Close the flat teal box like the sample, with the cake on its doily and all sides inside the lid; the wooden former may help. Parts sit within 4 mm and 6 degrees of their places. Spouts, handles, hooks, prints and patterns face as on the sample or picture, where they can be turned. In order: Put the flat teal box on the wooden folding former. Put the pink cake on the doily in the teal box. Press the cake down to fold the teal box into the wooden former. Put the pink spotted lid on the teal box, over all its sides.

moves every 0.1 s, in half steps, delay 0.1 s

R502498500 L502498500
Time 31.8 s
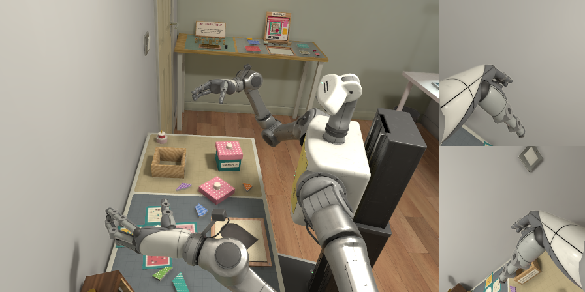C533 R500641554457520412410504544104t509490633i525612635m507613635r489613631e586706598 L467630384449507586586506551104t509510633i525388635m506387635r489387631e587656312

R502496500 L502496500
R502488501e500490500 L502488501e498490500
R502478501e500480498 L502478501e498480500
R502468501e501470498 L504468501e498470500
R502460500e502462500 L504458499e498462500
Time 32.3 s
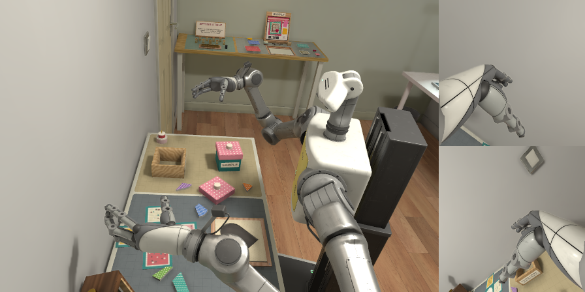C533 R500636554457520412410504544104t509490633i525612635m507613635r489613631e585702598 L467626384449507586586506551104t509510633i525388635m506387635r489387631e587651312

R504452499e499454502 L502450500e498452499
R504444501e493450506 L502444501e498446499
R502450501e495452503 L502450501e498452499
R502458500e500458500 L502456501e498458500
R502460500e500460498 L502458500e498460500
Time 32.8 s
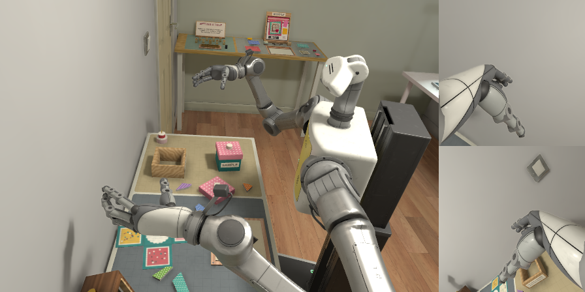C533 R500623554457520412410504544104t509490633i525612635m507613635r489613631e585689599 L467612384449507586586506551104t509510633i525388635m506387635r489387631e587638312

R502456501e498460499 L504456499e498460500
R502456501e498458500 L504456499e498458500
R502460500e500460500 L502458501e498460500
R502462500e501462498 L502460501e498462500
R502460501e501462498 L502458500e498460500
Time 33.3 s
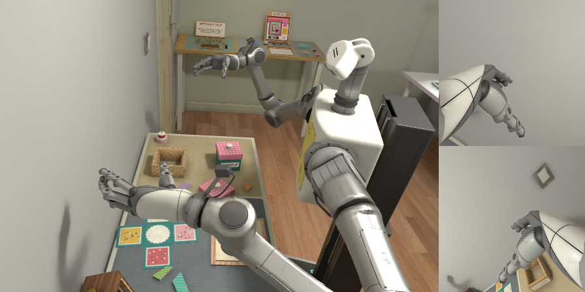C533 R500612554457520412410504544104t509490633i525612635m507613635r489613631e585678599 L467601384449507586586506551104t509510633i525388635m506387635r489387631e587627312

R502456501e500458500 L504456499e498458500
R502454501e498458500 L504454501e498458500
R504456499e498458500 L502456501e498458500
R504458499e500460500 L502458501e498458500
R502460501e500460498 L502458500e498460500
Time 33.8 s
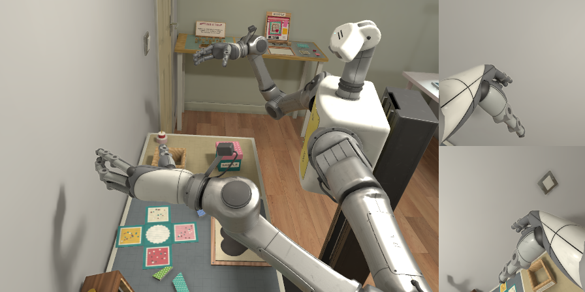C533 R500600554457520412410504544104t509490633i525612635m507613635r489613631e585666599 L467590384449507586586506551104t509510633i525388635m506387635r489387631e587616312

R502458501e500460498 L502458500e498460500
R502456500e500458500 L504456499e498458500
R502456500e500458500 L504456501e498458500
R504458501e500460498 L502456501e498458500
R504462501e501464498 L502460501e496462501
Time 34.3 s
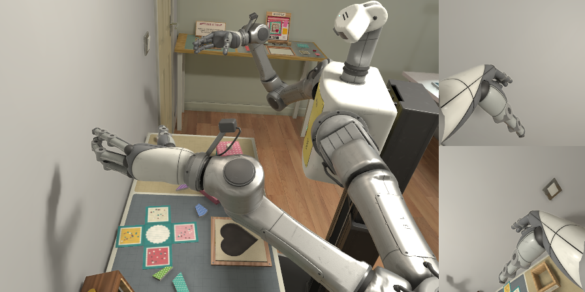C533 R500589554457520412410504544104t509490633i525612635m507613635r489613631e585655599 L467578384449507586586506551104t509510633i525388635m506387635r489387631e587604312

R502470500e505470495 L502468500e498470500
R502478500e503478495 L504478499e498480500
Re501490498 Le498490500
R502496501 L502496501
hold
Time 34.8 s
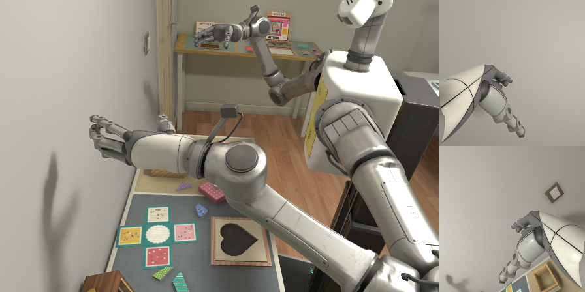C533 R500585554457520412410504544104t509490633i525612635m507613635r489613631e586650598 L467574384449507586586506551104t509510633i525388635m506387635r489387631e587600312

hold
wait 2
Ri499500500m500496500
Ri497500500m499475496r499483501
Ri494500500m499446477r499454491
Ri493500499m500445458r500435460
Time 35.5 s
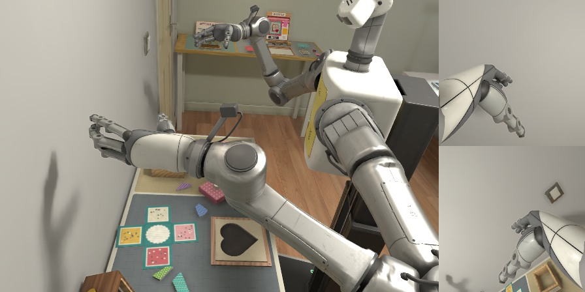C533 R500584554457520412410504544097t509490633i523612635m506594633r488601632e586650598 L467574384449507586586506551104t509510633i525388635m506387635r489387631e587599312

Rm501467455r501453443
Rm501488474r502481454
hold
Rm500499494r500500494
Rr500500498
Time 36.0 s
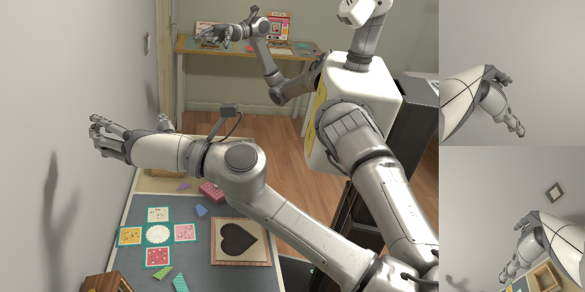C533 R500584554457520412410504544074t509490633i517612634m506547585r489543573e586650598 L467574384449507586586506551104t509510633i525388635m506387635r489387631e587599312

hold
hold
R499514486503504497500t501505501i500492502 L504514507494502501500t500497501i500503501m500503500r500503500
R493534471506508492500t501508501i499488502 L504534516486502501500t501494501i500506501m500506500r500506500
R487552454509512487500t502510500i500487501 L501552522480502501500t501491500i500509500m500509500r500509500
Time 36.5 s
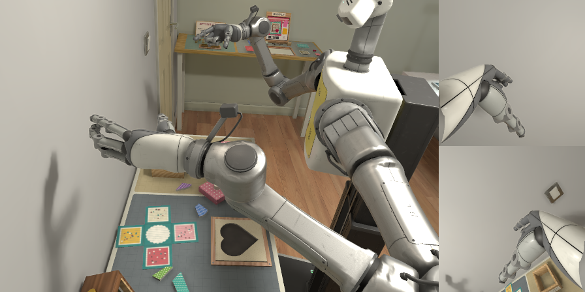C533 R499587552456522413411505546068t509493634i517608635m506547581r489543571e586650598 L467576385449509586586508550103t509508634i525389635m506389635r489389631e586601312

R482566443510514483500t502510500i500489499e493504496 L501566529474504502500t502490500i500510500m500510500r500510500
R478574435512516481500t502510499i500490495e481504490 L500576533470506503500t502491499i500509499m500511500r500510500
R477578433514518480500t502510496i500490492e470502489 L500580535468506504500t502491500i500509500m500511500r500510500
R477578433514518480500t502510492i500491490e459500485 L503582536466506502500t502490500i500510500m500511500r500511500
R477578433513516478500t502509490i500491493e447504478 L503584536466504502500t502490500i500511500m500510500r500511500
